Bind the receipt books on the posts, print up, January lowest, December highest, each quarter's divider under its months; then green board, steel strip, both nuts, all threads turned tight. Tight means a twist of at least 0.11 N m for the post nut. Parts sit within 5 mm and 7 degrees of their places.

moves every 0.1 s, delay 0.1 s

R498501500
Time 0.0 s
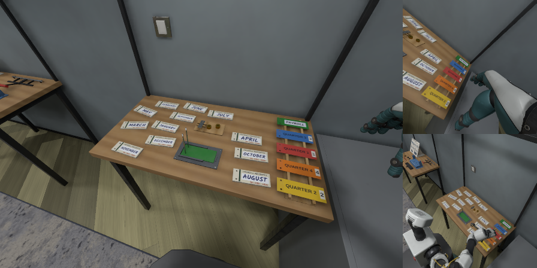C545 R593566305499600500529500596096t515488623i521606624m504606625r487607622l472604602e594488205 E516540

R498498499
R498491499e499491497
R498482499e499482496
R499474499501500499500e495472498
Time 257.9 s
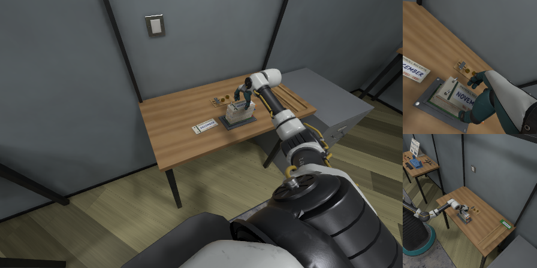C550 R558632417502600502459499591065t515507624i524586625m506586625r490541562l478539557e578595316 E466549

R456477482500497500500r500500502
R448489480500497500500r500500502l501500501
R444501479499497501500r500500502l501500501
R445510479499497501500
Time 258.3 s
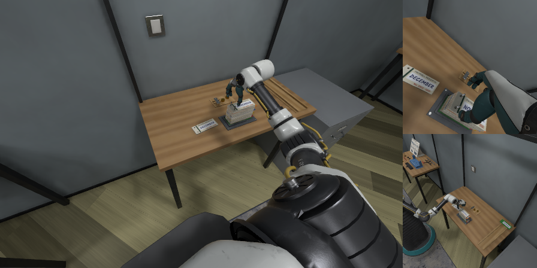C550 R540625411502600502455499589064t515507624i524586625m506586625r490541565l479539558e572600315 E466549

R451522481499497501500r500499501l500500501
R459537484500497501500
R467547487500497501500
R471552488500497500500
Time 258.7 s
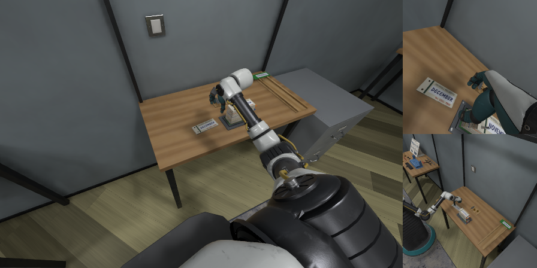C550 R522635405500600501452499587064t515507624i524586625m506586625r490540566l479539560e560612311 E466549

R475548489500498500500
R480539491500498500500
R488525494
R494512497
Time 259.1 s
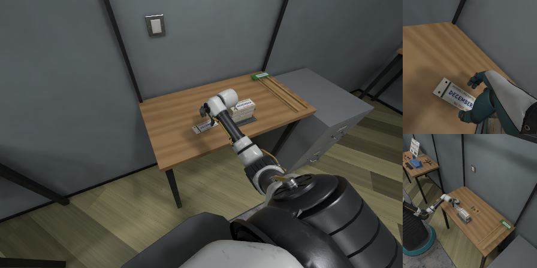C550 R512653401500600500449500586064t515507624i524586625m506586625r490540566l479539560e551619306 E466549

R499503499
hold
hold
R499507501
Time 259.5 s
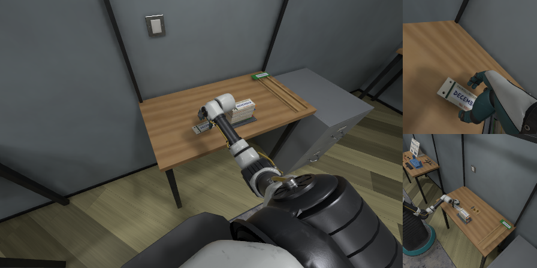C550 R512654401500600501449500586064t515507624i524586625m506586625r490540566l479539560e550619306 E466549

R498515502
R498518502
R499516500t500506500i500494500m500495500
R499510499
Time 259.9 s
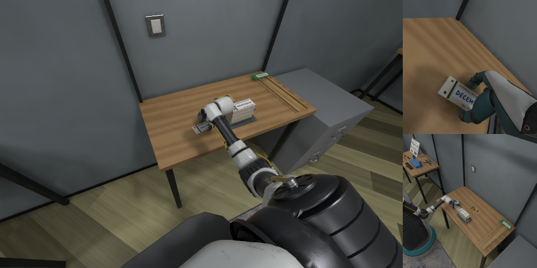C550 R511660402500600500449500586062t515508624i524585625m506586625r490540566l479539560e548619306 E466549

R500506498t500506500i500494500m500495500
Rt500505500i500495500m500495500
Rt499500500i500500501m500495500
R500503499t500501500i500499500m501500500
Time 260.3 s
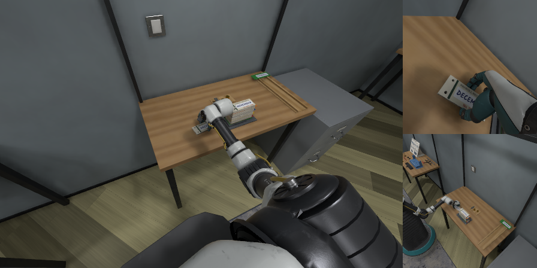C550 R511661403500600501449499586054t515512624i524580625m506581625r490540566l479539560e547620306 E466549

Rt500505500i500498500m500499500r500500499l500500499
Rt501510499i499497499m500498499r500500497l500500497
Rl501500497
R500499498i499496500m500497500r500500497
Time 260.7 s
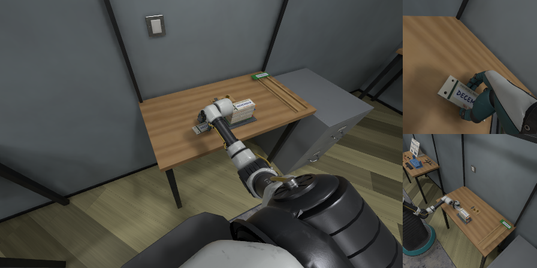C550 R511661403500600501449499586053t515513624i524580625m506580625r490540564l479539557e547620306 E466549

R500494498i500495500m500496500r500500497l501501498
R500487499t500508500l500500498
R499483499r500500497l500500498
R499487499r500500497l500500498
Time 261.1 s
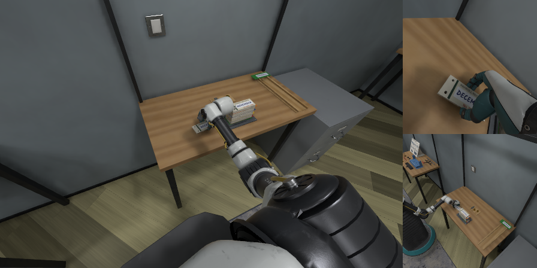C550 R511657402500600501449500586052t515513624i524580625m506580625r490540561l479540555e548619306 E466549

hold
Rr500501498l500501498
hold
hold
R503488499500501501500r499501499l500501499
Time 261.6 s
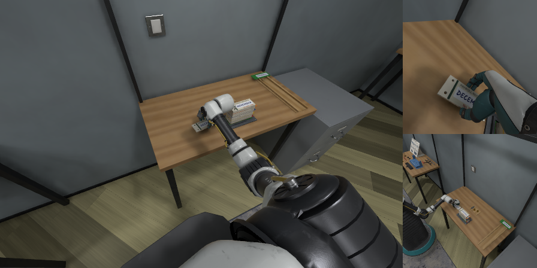C550 R511656402500600501449500586052t515513624i524580625m506580625r491541558l479541552e548619306 E466549

R505474500500502501500
R508458501500503500500
R510449502500503500500t501509499r500502499
R516445503500503500500
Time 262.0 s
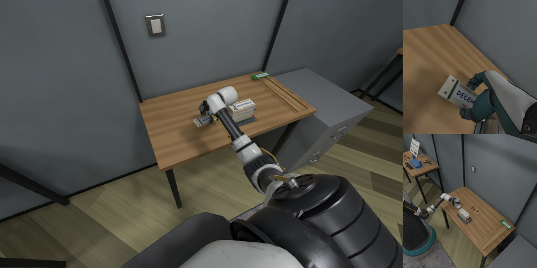C550 R514641403500600501452499588052t515513624i524580625m506580625r490542557l478542552e553615309 E466549

R523449505500503500500
R536463509500503500500
R546477512500503500500
R554490514500503500500
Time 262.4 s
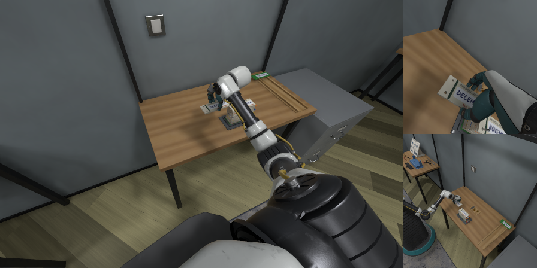C550 R527626406500600501455499589052t515513624i524580625m506580625r490543556l478542552e567605314 E466549

R554497514500504500500
R543503511
R529506507500502500500
R514508503
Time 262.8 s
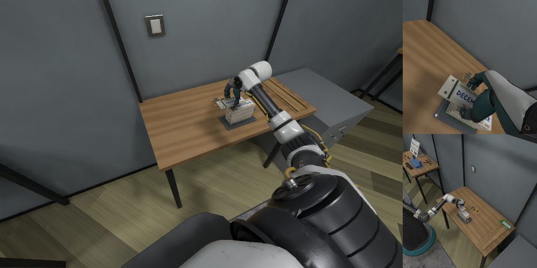C550 R545626411499600500459499591052t515513624i524580625m506580625r490543556l478542552e578597314 E466549

R505509500
R500509499
R499508499
R499507499
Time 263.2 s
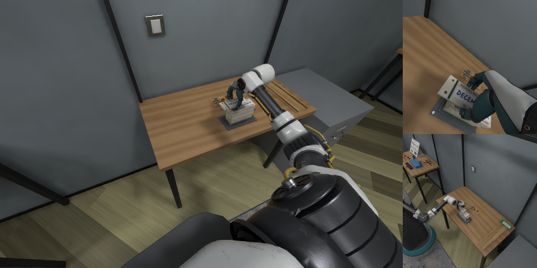C550 R546628412499600501459499591052t515513624i524580625m506580625r490543556l478542552e579597314 E466549

hold
hold
hold
R500497498t501512499i499494500m500495499
R502490499
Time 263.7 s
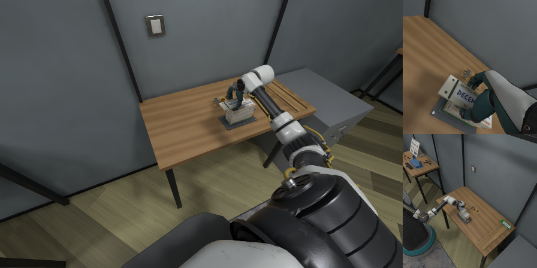C550 R546629412499600501459499591052t515513624i524580625m506580625r490543556l478542552e579597314 E466549

R511489504
R521491510i500493499l500500499
R531497514500500501500
R537498517
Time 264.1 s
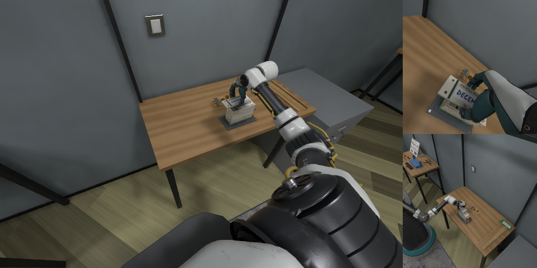C550 R552626414499600500459500591052t516513624i524580626m506580625r490543556l478542551e580593316 E466549

R532501514
R523500510
R511500504501501500500
hold
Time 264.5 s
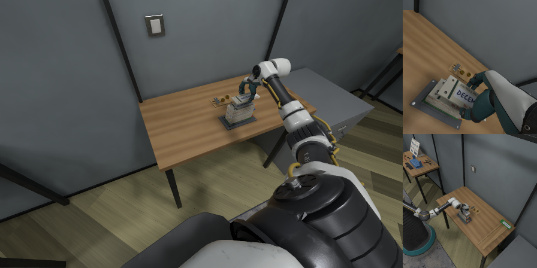C550 R564626420498600500459499591052t516513624i524580625m506580625r490543556l478542551e579589318 E466549

hold
hold
hold
R495501496
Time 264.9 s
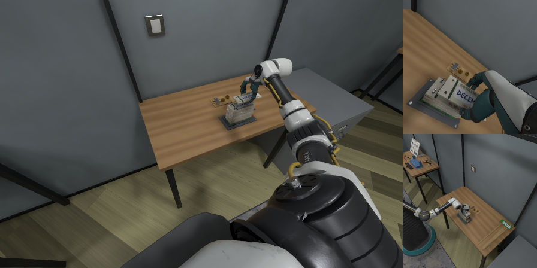C550 R564626420498600501460499592052t516513624i524580625m506580625r490543556l478542551e579590318 E466549

R489502494499500500500
R486502492
R487503493
R492504495
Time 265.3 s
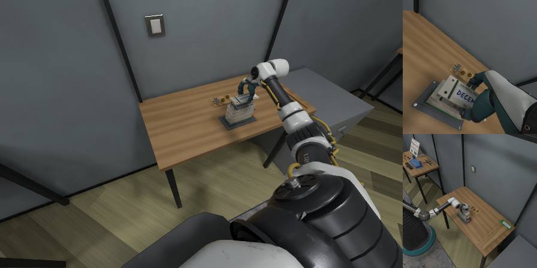C550 R560626418498600500460499592052t516513624i524580625m506580625r490543556l478542551e579591317 E466549

R496505497
R499506498
R500507499
R500505499
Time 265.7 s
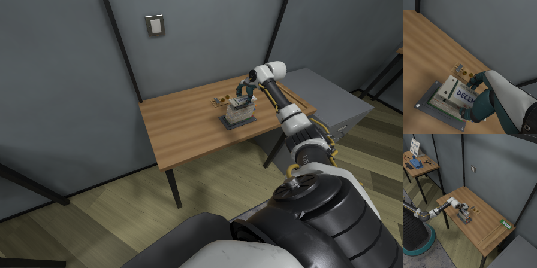C550 R559629418498600500460499592052t516513624i524580625m506580625r490543556l478542551e579592317 E466549

hold
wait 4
R500499498
hold
hold
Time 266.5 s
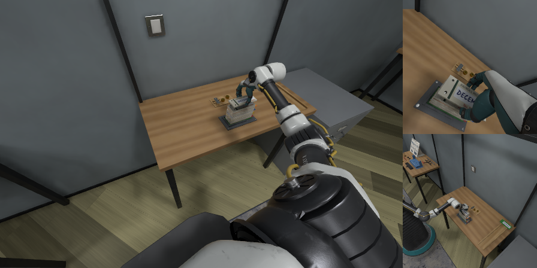C550 R559629418498600500460499592052t516513624i524580625m506580625r490543556l478542551e579592317 E466549

hold
R499506498
R499511498
R499510498
hold
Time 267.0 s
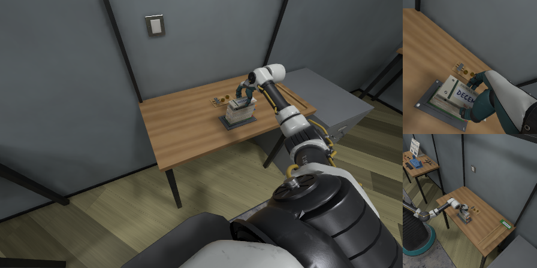C550 R559632418498600500460499592052t516513624i524580625m506580625r490543556l478542551e578594316 E466549

hold
R500500498
hold
R500502499
R500506499
R499508499t501506500i500497500m500497500
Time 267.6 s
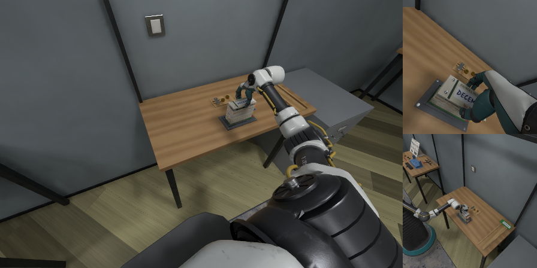C550 R559633418498600500460499592052t516513624i524580625m506580625r490543556l478542551e578594316 E466549

R499506498t501500500i500500501m500499500
Rt500498500i500502500m500502500
R500501498t500496500i500504500m500505500
R500500499t499495500i500506499m500506500r500499502l500499501
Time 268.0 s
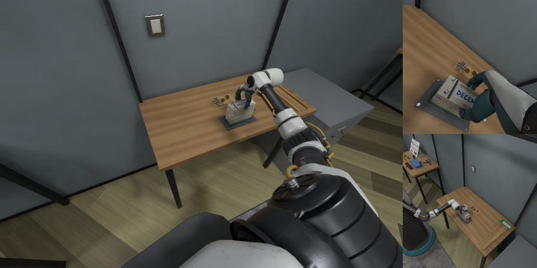C550 R559635418498600500460499592055t516511624i524581626m506581626r490543556l478542551e578595316 E466549

Rr500498505l501498505
Rt499498500r500499504l500499504
R500499498r500497504l501498504
R499491498500501500500r500498504l501499504
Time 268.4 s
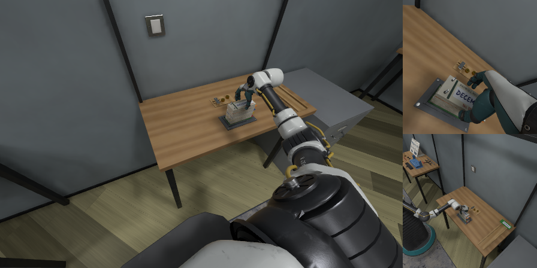C550 R559635418498600500460499592065t515507625i524587625m507586626r490542560l478540555e578595316 E466549

R499483497500503500500l501499504
R498478495500509501500
R497478492499514502500r500500502
R494480487499516502500l500500501
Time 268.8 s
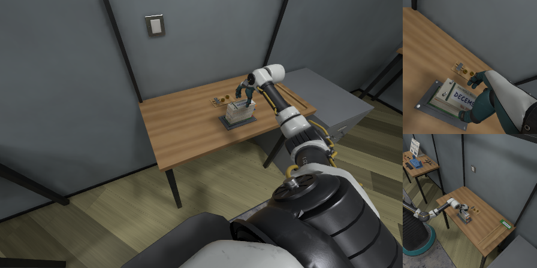C550 R559628417497600500468499595065t515507624i524587625m507587626r490540564l479539559e581593315 E466549

R493483484499516502500r500501501
R493489484500513502500r500501501
R494493488500510502500
R496497492
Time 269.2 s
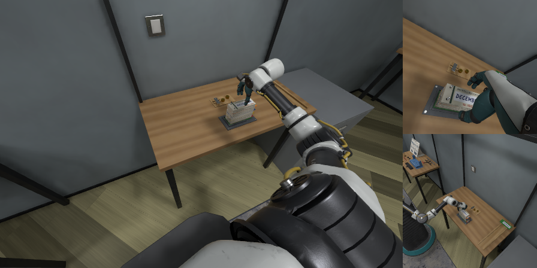C550 R556622412494600500487499599065t515507624i524587625m507587626r490540566l479539560e588590311 E466549

hold
R499501499
hold
hold
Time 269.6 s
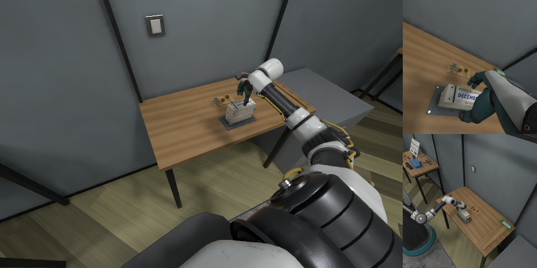C550 R555622411494600500490500599065t515507624i524587625m507587626r490540566l479539560e588590311 E466549

Ri499501501
Rt500496500i499505501m500503500r500500503l500500501
Rt500489500i498509501m499510500r499501525l501498514
R499500499500501500500t500484499i498515499m498516500r496527551l499510538
Rt500485498i498514498m498516499r496552551l494542547
